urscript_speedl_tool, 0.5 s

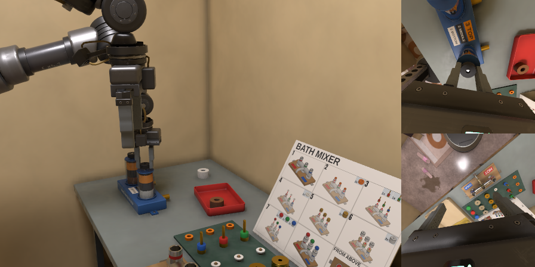R -126 196 717, 0 100 0, -3 0 100, 110. L -195 471 1301, 0 100 0, 100 0 -6, 33. Base. Camera 623, -1 27 96, 100 2 0

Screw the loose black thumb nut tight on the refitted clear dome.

speedl(in_tool([0.000, 0.000, 0.000, 0.00, 0.00, 0.00]), a=5) # right
rq_move(0) # right
speedl(in_tool([0.000, -0.001, 0.000, 0.00, 0.00, 2.09]), a=5) # left
rq_move(191) # left
set_base([0.000, 0.000, 0.000])
